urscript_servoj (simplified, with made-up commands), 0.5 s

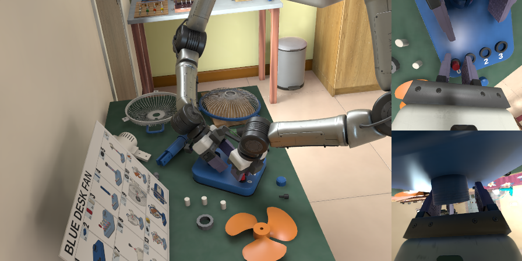R joints 18 19 -63 78 -106 61 93, 301 8 55, -35 62 -71, -87 -49 0, 70. L joints 15 32 -64 98 -139 58 -38, 313 89 62, 0 -38 -93, -100 1 -1, 25. Torso joints 569. Base. Camera 898 770 812, -45 -70 -55, -80 59 -9
right: servoj([0.3213, 0.3294, -1.0934, 1.3661, -1.8431, 1.0674, 1.6234])
right: rq_move(66)
left: servoj([0.2541, 0.5636, -1.1125, 1.7106, -2.4196, 1.0133, -0.6629])
left: rq_move(187)
set_torso([0.569])
set_base([0.000, 0.000, 0.0000])

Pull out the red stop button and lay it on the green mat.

right: servoj([0.3201, 0.3193, -1.0961, 1.3431, -1.8470, 1.0596, 1.6128])
left: servoj([0.2568, 0.5694, -1.1100, 1.7268, -2.4194, 1.0245, -0.6553])
left: rq_move(255)
set_base([0.000, 0.000, 0.0001])
